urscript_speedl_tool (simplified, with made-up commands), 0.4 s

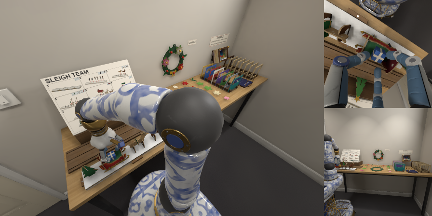R -232 502 264, -2 100 -3, -81 -4 -58, 42, tips 0 -29 147, 25 14 147, -26 14 146. Base. Head -38 42. Camera 613, 0 67 74, 100 0 0

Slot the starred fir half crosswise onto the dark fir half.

speedl(in_tool([-0.037, 0.005, -0.033, 0.00, -0.01, 0.26]), a=5)
rq_move(223)
set_thumb([0.000, 0.033, 0.000])
set_index([-0.024, -0.015, 0.000])
set_middle([0.026, -0.016, 0.000])
set_base([0.000, 0.000, 0.000])
set_head([0.00, 0.00])
